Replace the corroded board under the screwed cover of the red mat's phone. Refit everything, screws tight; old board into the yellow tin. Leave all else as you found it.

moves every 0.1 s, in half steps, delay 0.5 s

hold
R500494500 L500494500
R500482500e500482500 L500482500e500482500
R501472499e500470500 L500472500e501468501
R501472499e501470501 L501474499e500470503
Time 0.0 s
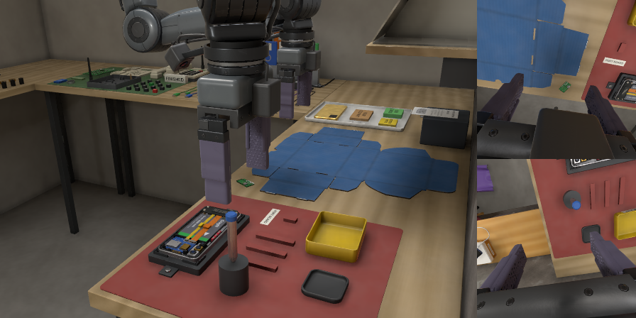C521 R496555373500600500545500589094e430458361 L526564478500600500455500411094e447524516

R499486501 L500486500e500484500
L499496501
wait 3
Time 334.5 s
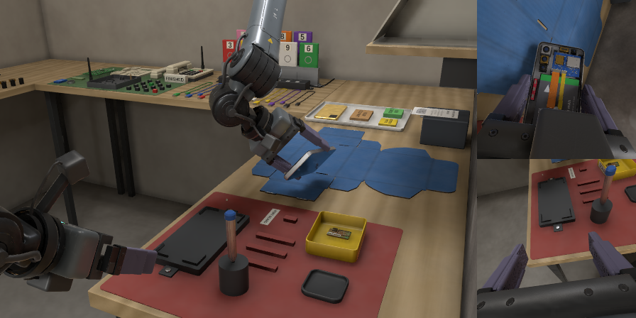C521 R457580376536557574590501456090e373504347 L534587466578560517562422488076e518495512

L504502499496496482500
L503500500497496486500
L500498500497498489500
hold
hold
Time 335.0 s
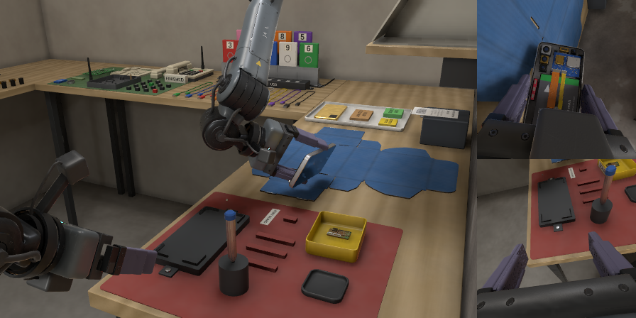C521 R457580376536557574590501456090e373504347 L536588466589541519543410492076e514499505

hold
hold
hold
hold
hold
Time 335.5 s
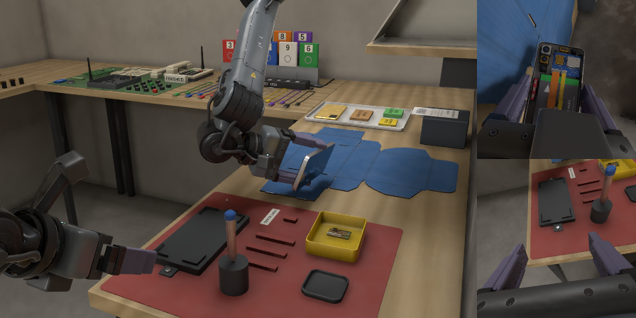C521 R457580376536557574590501456090e373504347 L536588466592532520534406496076e512502501

L500500500500500503500
L500498500499500507500
L497496500497500514500
L494496500499502521500
L494494500497502525500
L493492499496502530500
L492492497496502533500
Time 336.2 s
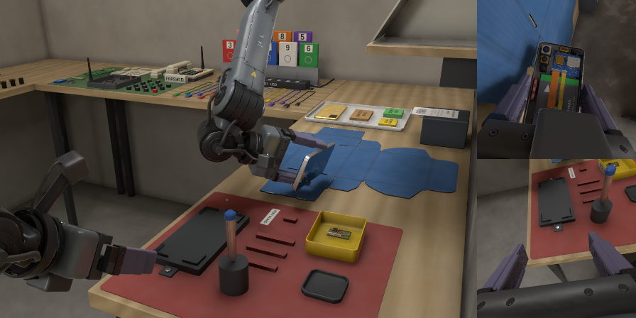C521 R457580376536557574590501456090e373504347 L536588466592534520536407496076e512502501

L489492497494502534500
L487494499494502534500
L487494499493500535500
L487494496489498534500e499484552
L486494494487494533500e493490549
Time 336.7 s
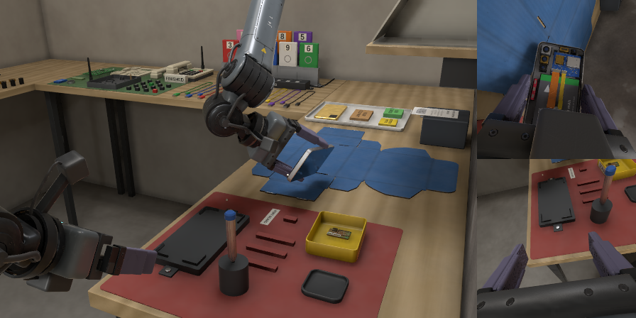C521 R457580376536557574590501456090e373504347 L534586465581555518557418497076e517497509

L483494494484490533500
L480496492483484528500
L480498492483480525500
L480498492483478523500
L483498489486474520500
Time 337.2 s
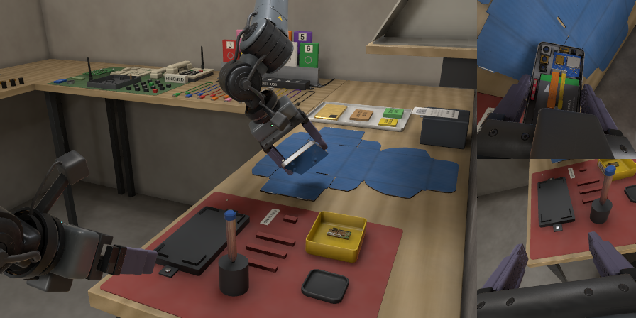C521 R457580376536557574590501456090e373504347 L531585465561578513579438502076e519492522

L483500489486470517500
L483500486486468514500
L484500487487466513500
L486500486489466511500
L490500484490466507500
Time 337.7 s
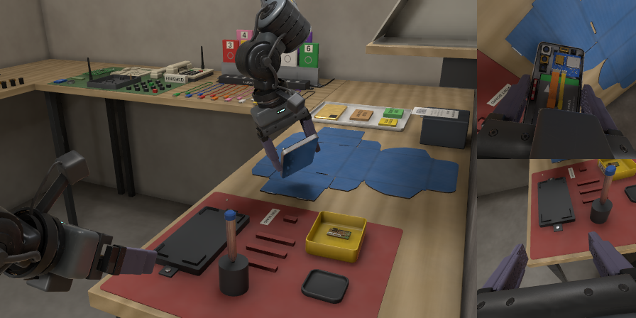C521 R457580376536557574590501456090e373504347 L525584462534594506590465526076e515492530

L492500486492466506500
L493500484492464503500
L494500486493464501500
L496500484494466500500
L497498483493466499500
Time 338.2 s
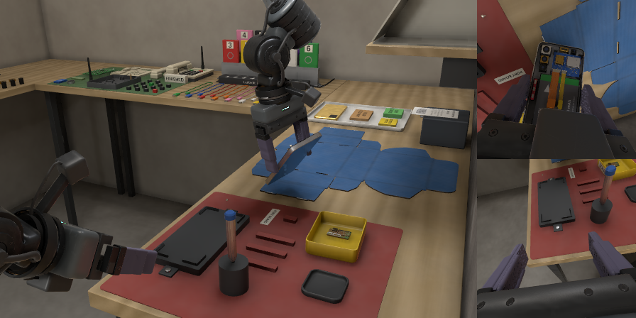C521 R457580376536557574590501456090e373504347 L521584459521598503582480554076e512496530

L499498484493466499500
L500500486494466497500
L501498484494464497500
L501498484494464497500
L504498484493466496500
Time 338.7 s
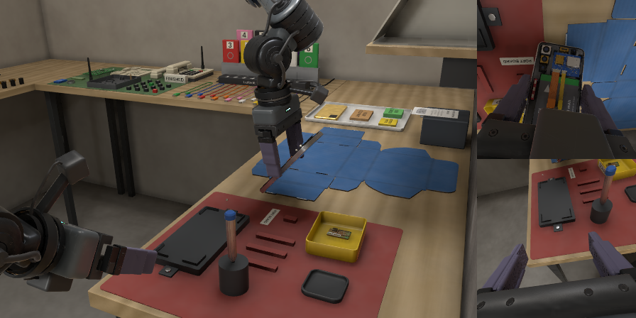C521 R457580376536557574590501456090e373504347 L519585454517598502556488582076e509499527

L506500486494466494500
L508498486494466494500
L510498484493466493500
L511498486493466490500
L514496489496468487500
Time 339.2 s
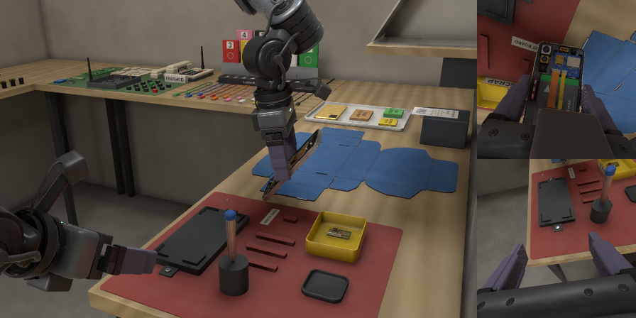C521 R457580376536557574590501456090e373504347 L520584450519598502525493597076e506503523

L517494492496470484500
L521494493494474483500
L524496496496478482500
L531494497496484479500
L535490496497490477500
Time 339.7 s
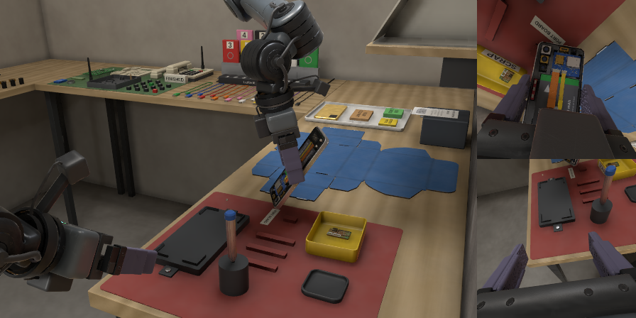C521 R457580376536557574590501456090e373504347 L522584446525597504491498600076e502507520

L541480501499496476500
L541476501500504475500
L540492503503508475500
L541510504503508477500
L540512506503508480500
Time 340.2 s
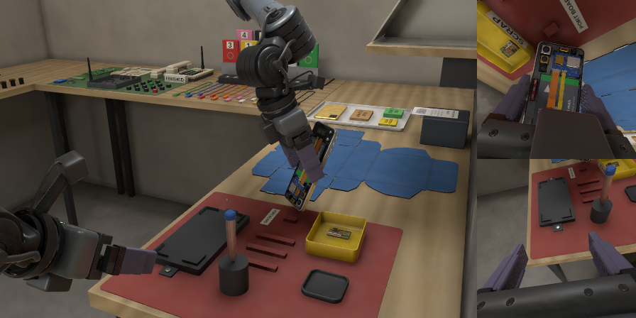C521 R457580376536557574590501456090e373504347 L529583445541591507471506595076e503506519

L535504504501508482500
L528500503503508483500
L524498504504508487500
L518498504503506492500
L513498501501504493500
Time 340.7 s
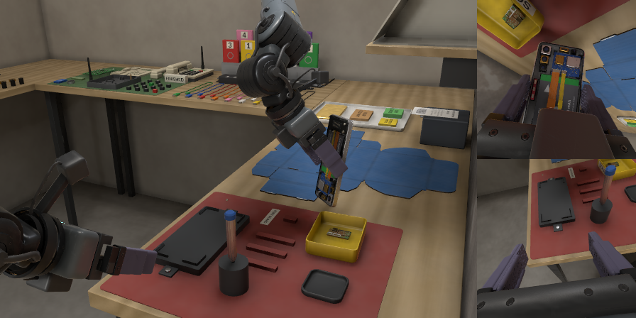C521 R457580376536557574590501455090e373504347 L541581445561579505477511597076e517495517

hold
L501500499
hold
hold
hold
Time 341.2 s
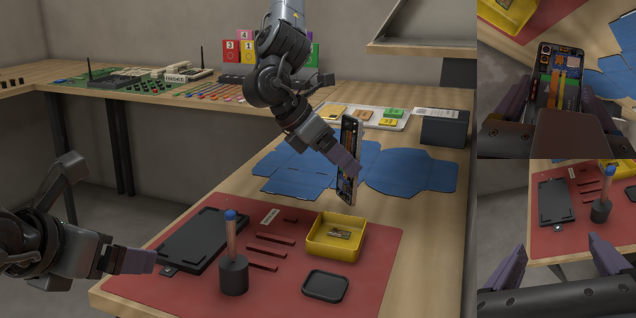C521 R457580376536557574590501456090e373504347 L547582446570571503484511598076e525486511

Le503498494
Le510490479
L499498499e513484465
Le513482459
L500500500e511482455
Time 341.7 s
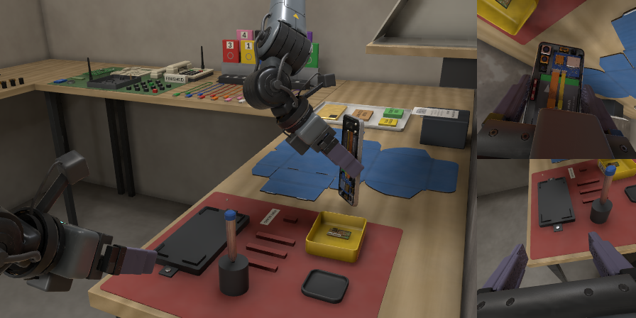C521 R457580376536557574590501456090e373504347 L548582446571570502485511598076e526485510

Le511480449
Le510478445
Le507476442
Le504478448
L503498500501500496500
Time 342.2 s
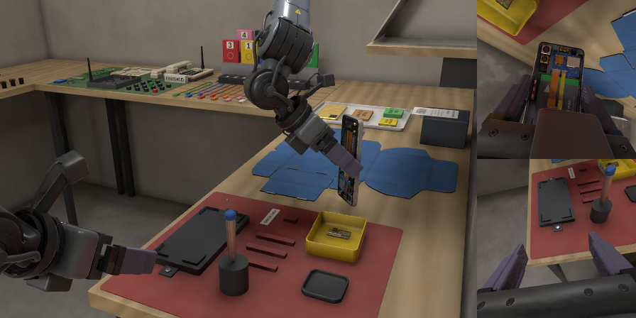C521 R457580376536557574590501456090e373504347 L548582446571570502486512598076e528482503

L507500501501500490500
L510500501500500483500
L511498500501500476500
L513500501503500472500
L514502500503500469500
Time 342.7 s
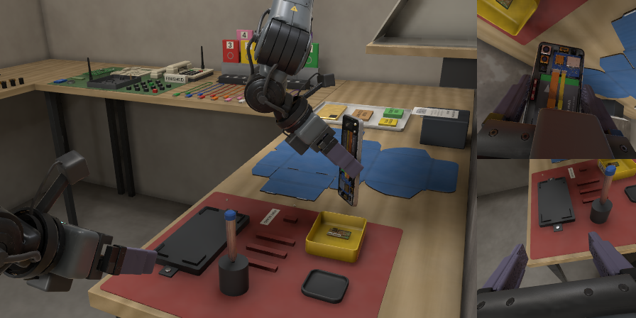C521 R457580376536557574590501456090e373504347 L548582446572570502486511598076e531475489

L516502501501500467500
L516502501501500467500
L516504501503500469500
L513506501501500470500
L511506500501500470500
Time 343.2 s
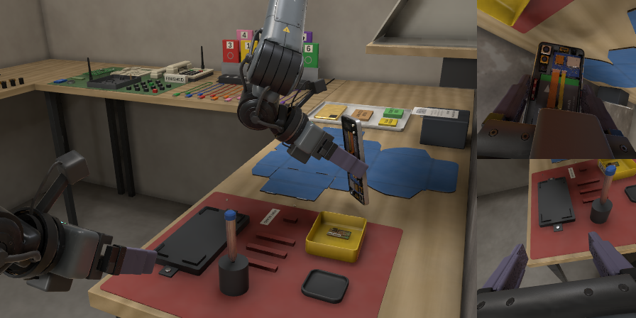C521 R457580376536557574590501456090e373504347 L551582446584554503488512598076e526482486

L511506500501500473500
L510506501501500476500
L510506501501500479500
L507506501501500482500
L506500500501502482500
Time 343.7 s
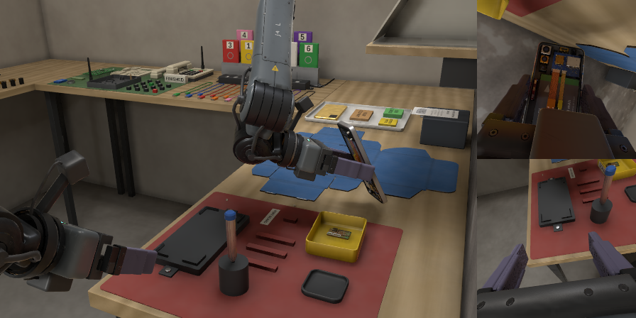C521 R457580376536557574590501456090e373504347 L556583447596526504492514599076e516493480

L504490499501502484500
L506480500501500487500e486506494
L507472501501500487500e493502496
L504468501500500486500
L503470500500498486500
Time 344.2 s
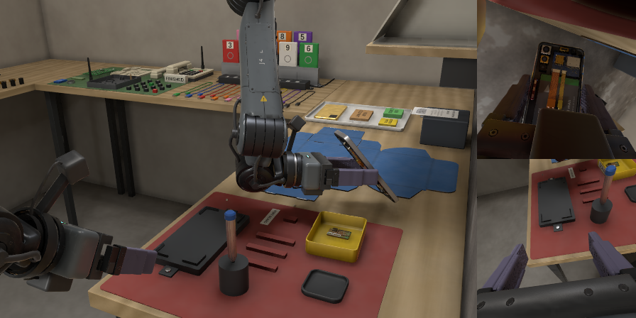C521 R457580376536557574590501456090e373504347 L558585447600505505495514599076e505501474

L504474501501500490500
L503478500500500492500
L504482501500500492500
L501488499500500494500
L501492499501500496500
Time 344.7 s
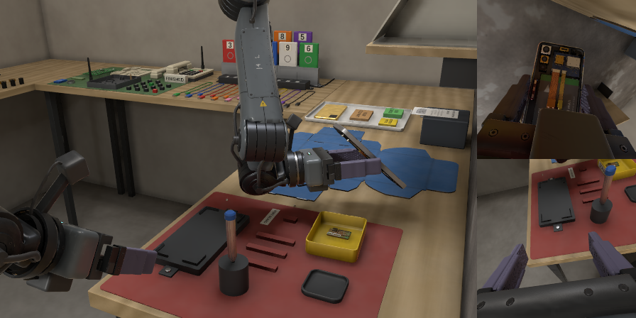C521 R457580376536557574590501456090e373504347 L559578447600491504497514599076e501503472

hold
hold
hold
hold
L500498500
